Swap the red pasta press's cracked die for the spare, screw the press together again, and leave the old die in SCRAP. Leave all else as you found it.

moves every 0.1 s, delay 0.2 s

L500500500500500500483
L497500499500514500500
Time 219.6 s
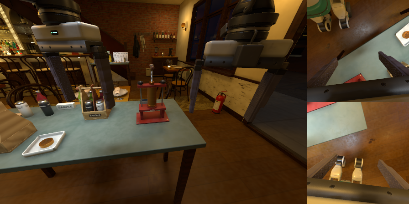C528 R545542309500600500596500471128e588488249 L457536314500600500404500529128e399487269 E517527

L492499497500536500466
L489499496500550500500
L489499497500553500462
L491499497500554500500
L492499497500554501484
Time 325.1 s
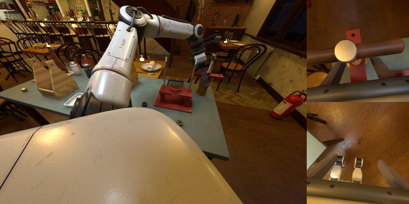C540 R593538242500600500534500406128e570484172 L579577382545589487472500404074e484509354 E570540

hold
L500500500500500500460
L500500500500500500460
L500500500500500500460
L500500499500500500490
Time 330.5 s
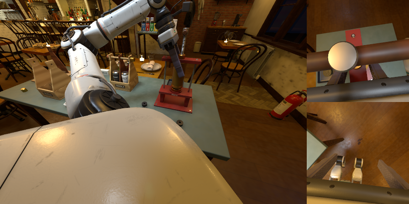C540 R593538242500600500534500406128e570484171 L534551359545588486471500404053e438523349 E570540

L498497499
L499499499
L499501499
L499502500
L498503500
L498505500
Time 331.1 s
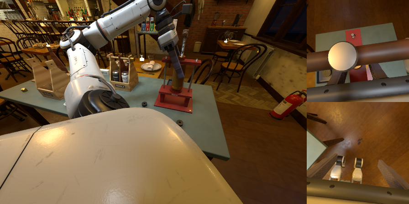C540 R593538242500600500534500406128e570484171 L534552358545588486471500404053e437522348 E570540

L499504499
L499504499
hold
hold
L499499500
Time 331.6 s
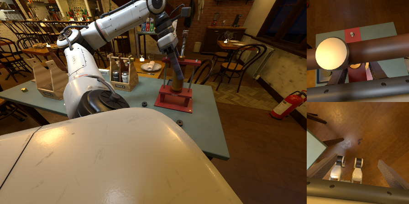C540 R593538242500600500534500406128e570484172 L534554359546588487471501404053e436522348 E570540

L499494500
L499490500
L499487499
L499490499
L500489499
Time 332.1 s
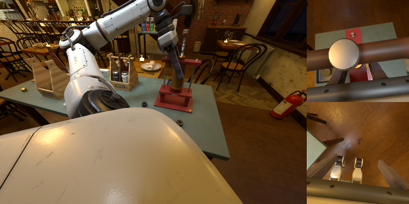C540 R593538242500600500534500406128e570484172 L533552359545588486471499404053e437522348 E570540

hold
hold
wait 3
L500495499
hold
hold
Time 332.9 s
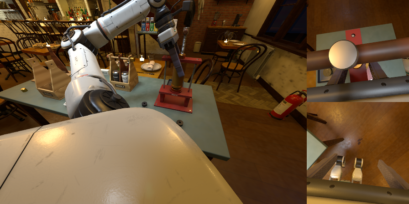C540 R593537242500600500534500406128e570484171 L533551358545588486471500404053e438523349 E570540

hold
L499497500
L498499500
L498501500
L499502500
L499502499
L498502499
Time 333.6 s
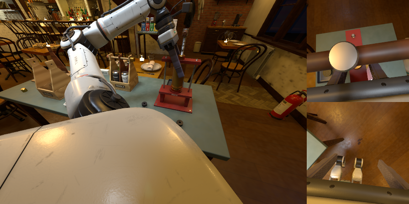C540 R593538242500600500534500406128e570484171 L534552359545588486471500404053e437522349 E570540

L498502499
L498503500
L499504500
hold
hold
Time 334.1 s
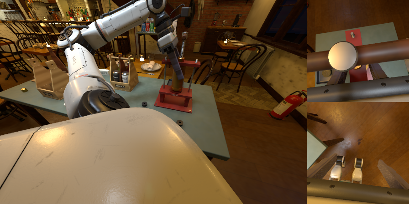C540 R593538242500600500534500406128e570484172 L534554359546588487471500404053e436522348 E570540

L499499500
L499494500
L498490500
L499486499
L499487499
L500490500
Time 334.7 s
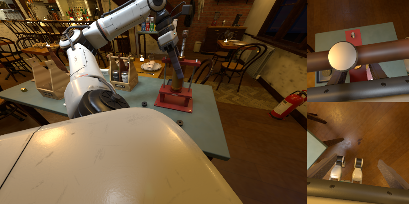C540 R593537242500600500534500406128e570484171 L533553359544589486471499404053e437522348 E570540

L500492500
L499494499
hold
hold
L498497499
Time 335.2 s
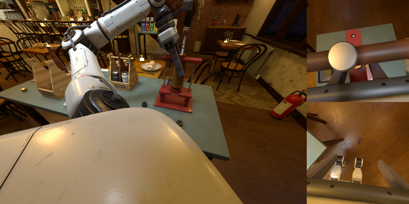C540 R593537242500600500534500406128e570484172 L534550359545588486471500404053e438523349 E570540

L498499499
L499500499
L499501500
L499502500
L498502499
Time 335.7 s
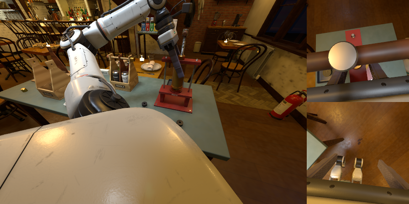C540 R593537242500600500534500406128e570484172 L534552359545588486471500404053e437522349 E570540

L498502499
L498501499
L499499499
hold
hold
